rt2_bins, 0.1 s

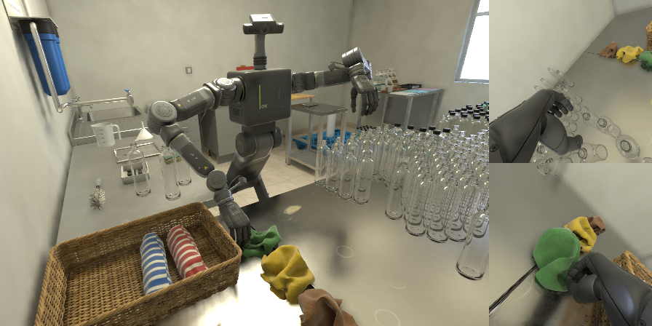R 413 -424 16, 4 0 -100, 100 6 4, 0, tips 15 51 119, 20 58 125, 4 52 122, -12 53 122, -28 55 109. L 438 148 383, 0 0 -100, -92 39 0, 51, tips 15 -14 124, 21 -80 125, 4 -80 125, -13 -81 122, -27 -83 110. Base. Camera 1037 -816 604, -77 52 -38, 57 82 -4

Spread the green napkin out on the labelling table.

0 129 129 137 128 128 128 255 128 128 128 128 128 128 128 128 128 128 128 128 128 128 128 128 128 128 128 128 128 118 128 128 128 128 128 128 128 128 128 128 128 128 128 128 128 128 128 128
